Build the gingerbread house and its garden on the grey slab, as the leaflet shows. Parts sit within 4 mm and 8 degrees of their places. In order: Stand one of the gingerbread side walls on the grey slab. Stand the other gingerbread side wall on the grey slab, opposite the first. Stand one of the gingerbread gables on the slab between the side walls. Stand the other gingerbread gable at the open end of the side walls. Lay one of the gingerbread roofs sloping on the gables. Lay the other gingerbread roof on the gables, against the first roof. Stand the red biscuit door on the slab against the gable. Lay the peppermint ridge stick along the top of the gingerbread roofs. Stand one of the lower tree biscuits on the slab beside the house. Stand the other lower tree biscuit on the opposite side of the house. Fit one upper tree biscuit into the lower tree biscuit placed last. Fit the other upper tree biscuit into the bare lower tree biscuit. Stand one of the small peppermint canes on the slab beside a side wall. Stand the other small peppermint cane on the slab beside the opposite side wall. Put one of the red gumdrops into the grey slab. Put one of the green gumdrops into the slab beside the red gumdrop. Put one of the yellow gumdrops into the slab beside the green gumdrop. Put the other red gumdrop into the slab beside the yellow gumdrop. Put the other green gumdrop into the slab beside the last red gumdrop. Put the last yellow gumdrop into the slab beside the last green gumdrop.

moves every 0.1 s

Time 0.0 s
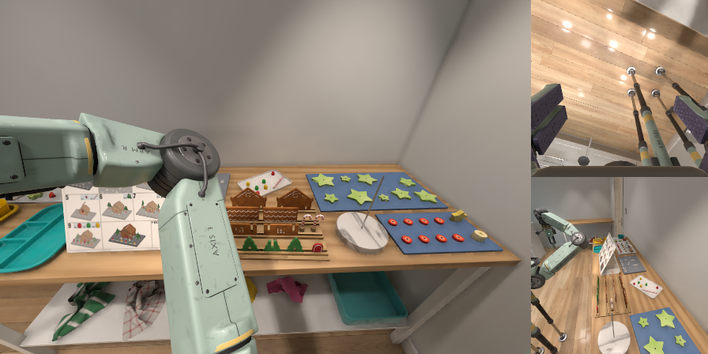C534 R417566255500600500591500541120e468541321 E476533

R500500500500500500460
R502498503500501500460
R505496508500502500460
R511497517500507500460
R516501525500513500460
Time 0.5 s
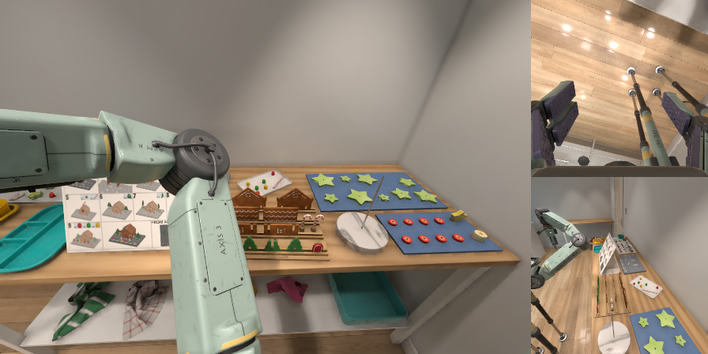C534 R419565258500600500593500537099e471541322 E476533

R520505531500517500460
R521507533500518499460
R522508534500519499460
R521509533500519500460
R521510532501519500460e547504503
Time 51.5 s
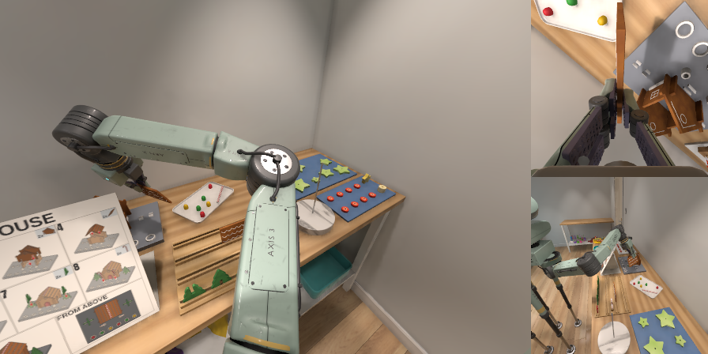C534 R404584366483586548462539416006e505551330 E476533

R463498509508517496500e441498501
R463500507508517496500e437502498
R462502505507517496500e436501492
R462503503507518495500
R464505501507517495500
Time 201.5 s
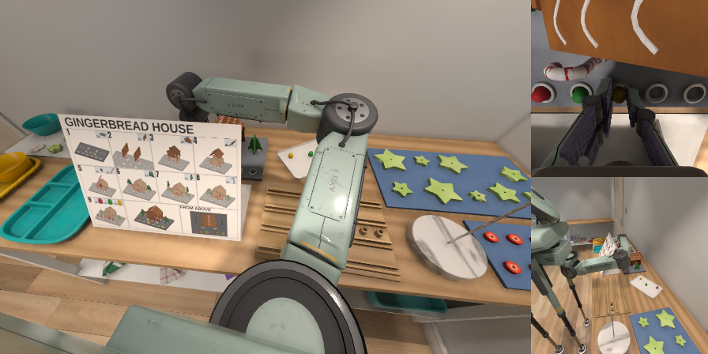C550 R456614361500600500599500490020e541556331 E513550

hold
R500497500
R500491500
R504486499
R510484499
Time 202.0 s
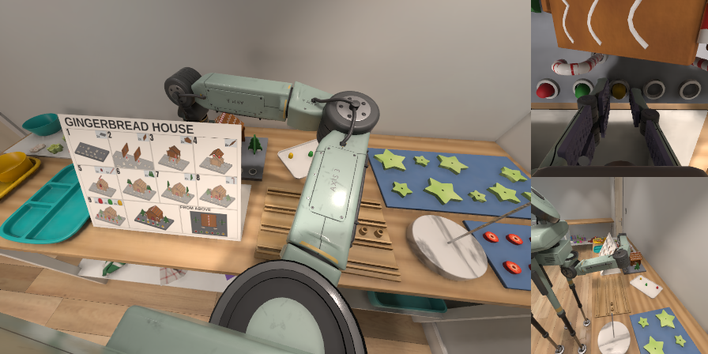C550 R456612361499600500599501490024e541555330 E513550

R522486498
R535489497
R545492497500500500504
R549494497e538498474
R553495498
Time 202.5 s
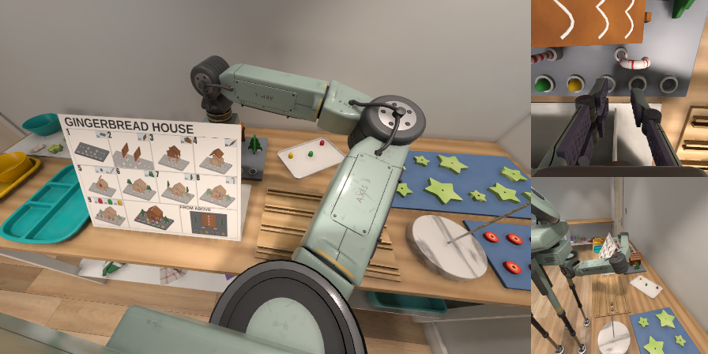C550 R472606359499600501600501490028e557553320 E513550

R552496500
R552497504
R551497508
R551498511
R549499514
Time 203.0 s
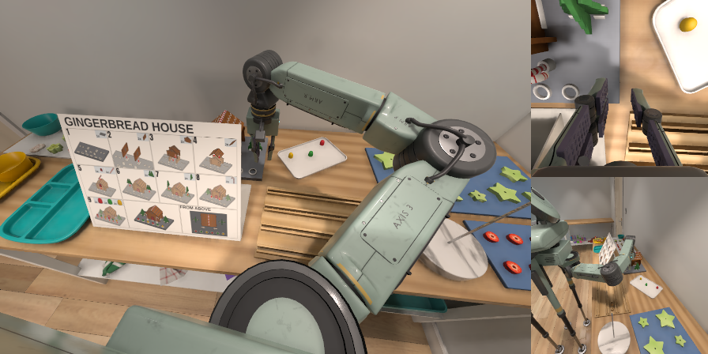C550 R503603362499600501600501490028e574555306 E513550

R549499518
R548499521
R547500523
R546501525
R545502528
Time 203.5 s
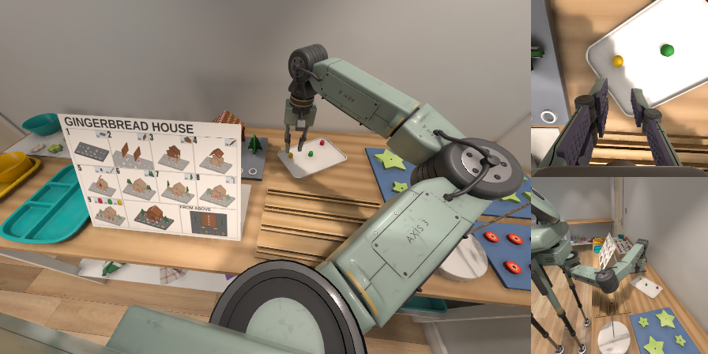C550 R528603374499600500600501490028e579559300 E513550

R543502530
R541502531
R540503532
R537504532
R533506531
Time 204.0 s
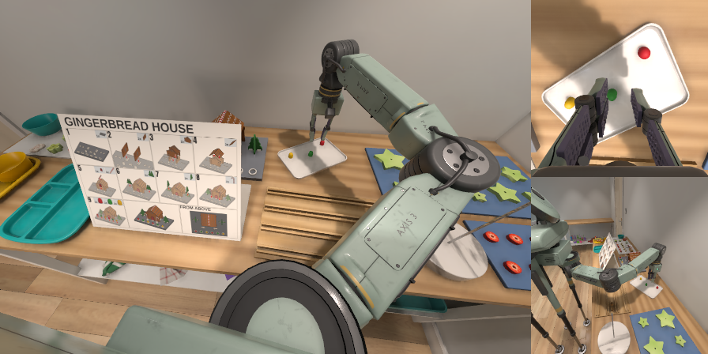C550 R551604390499600500600501490028e576561305 E513550

R527508526
R516508518
R508506511
hold
hold
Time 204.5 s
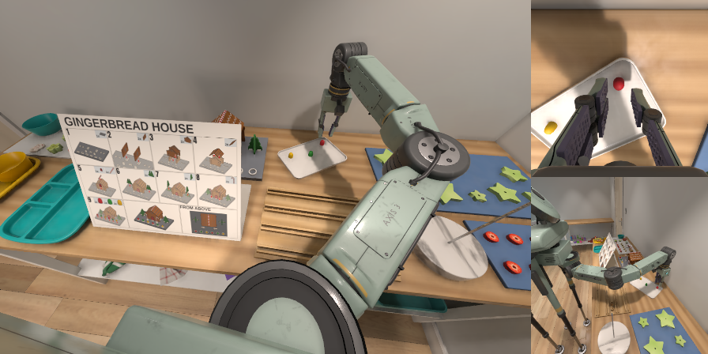C550 R559608398499600500600501490028e572563310 E513550

hold
hold
R499505500
R500511500
R500515500
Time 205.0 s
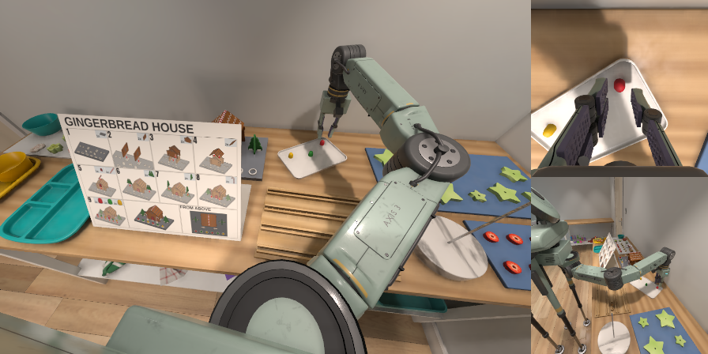C550 R559610399500600501599500490028e573564310 E513550

R500516500
R500513500
R500510500
R500508500
R500507500
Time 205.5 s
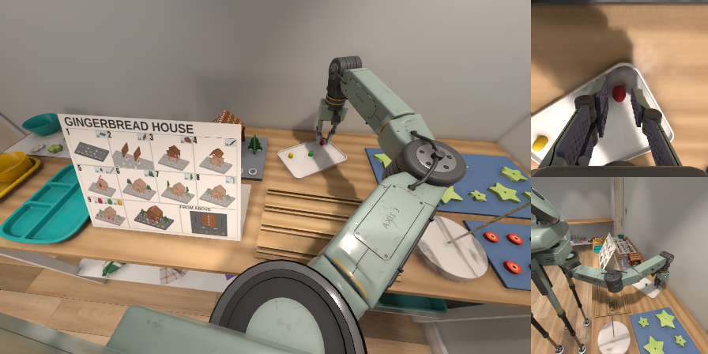C550 R559616399500600501600500490028e574567310 E513550

hold
hold
R500501500500500499486
hold
R500501500500500500500
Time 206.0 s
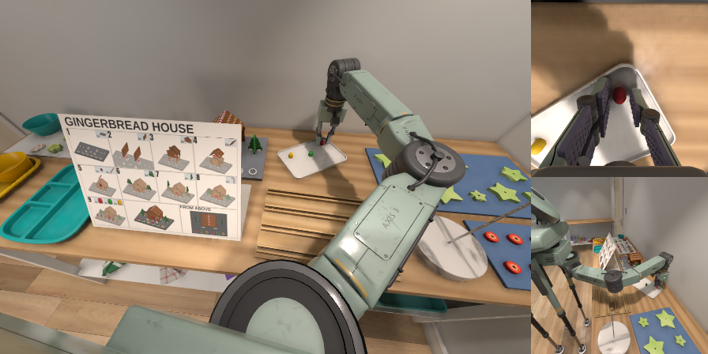C550 R559617399501600501600500490021e574567310 E513550

hold
R500499500
R500493500
R499487499
R495483495
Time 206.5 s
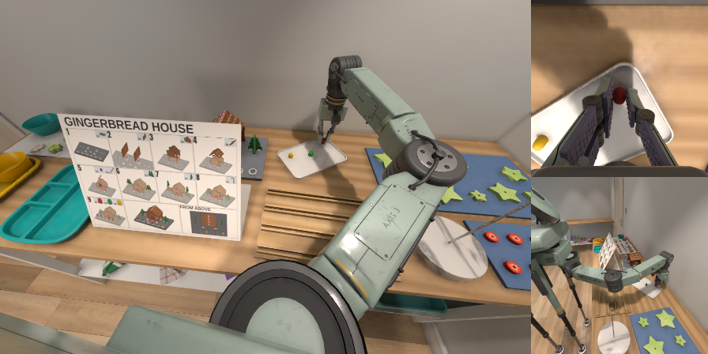C550 R559615398500600501600500490016e574566310 E513550

R489481489
R479483480
R470487472
R464490467
R461492466
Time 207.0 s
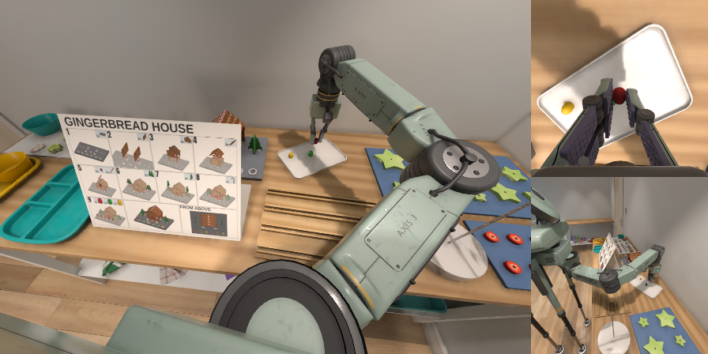C550 R549607389501600501600500490016e578561303 E513550

R460496468
R459499469
R455501470
R454501473
R453501476
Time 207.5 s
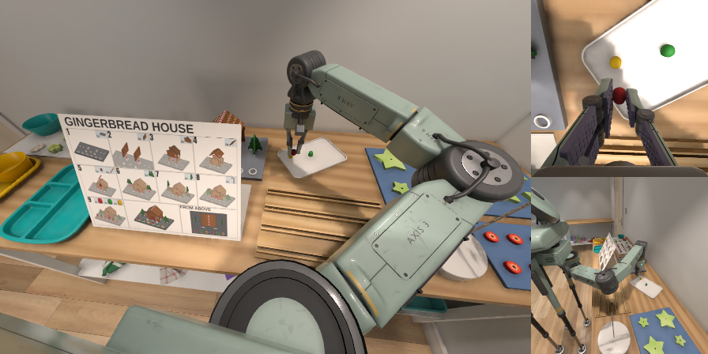C550 R524606370501600501600499490016e579559300 E513550

R452500478
R451500481
R450500484
R449501488
R448501491
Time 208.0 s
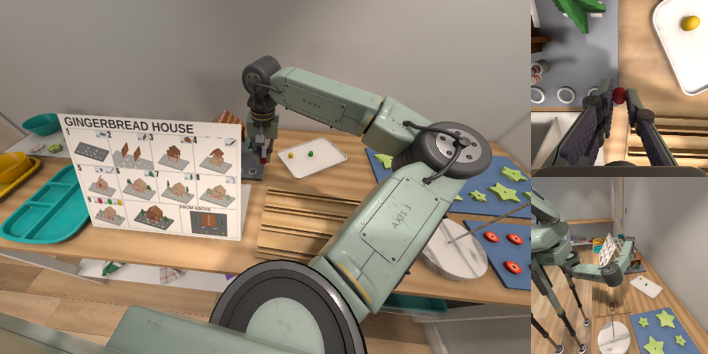C550 R498606361501600501600500490016e571556309 E513550

R447502495
R449503499
R452506501
R460509502
R471510501
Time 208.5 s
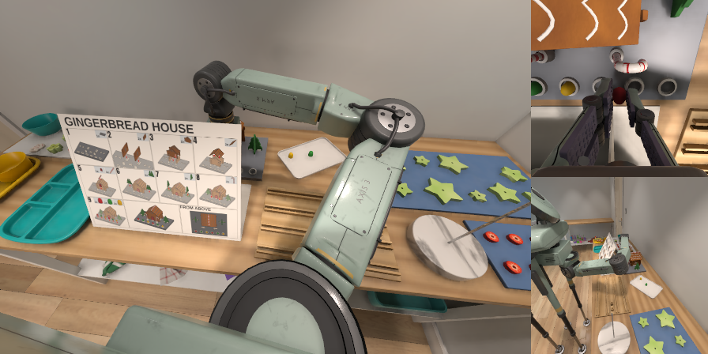C550 R472609360501600500600500490016e554554323 E513550

R484509500
R494505500
hold
hold
R500500500
hold
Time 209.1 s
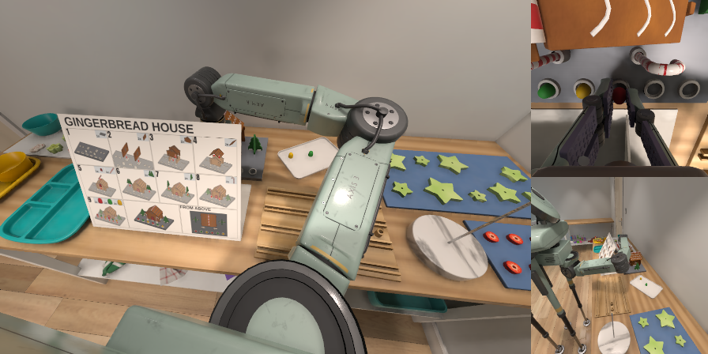C550 R467611360500600501600500490016e551555325 E513550

R500502500
R500504500
R500505501500500501500
R500505501
R501505500
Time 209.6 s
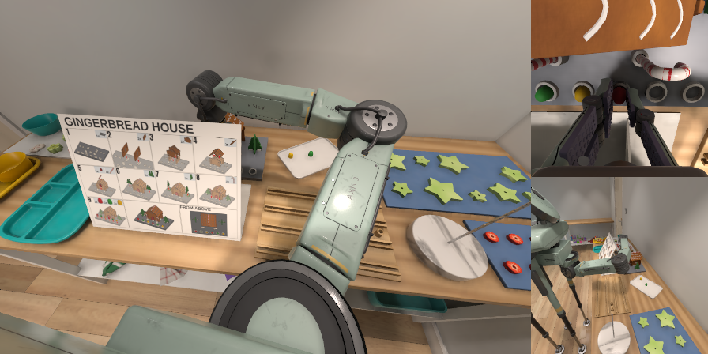C550 R467613360499600501600501490016e552557326 E513550

R500504500
R500502500
hold
R500500500
hold
R500500500500500500508
hold
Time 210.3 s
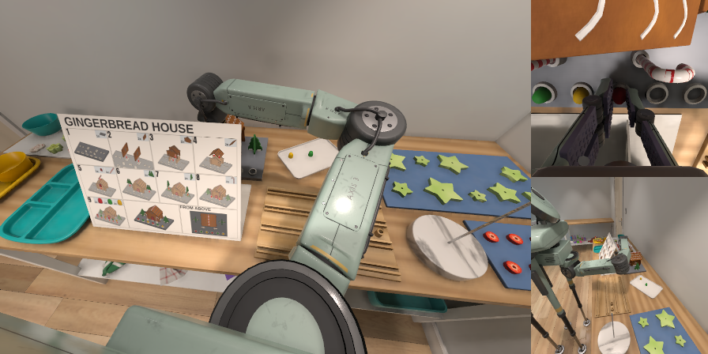C550 R467614360499600501600501490016e552557326 E513550

R500500500
hold
R500499500
R500493500
R501487500
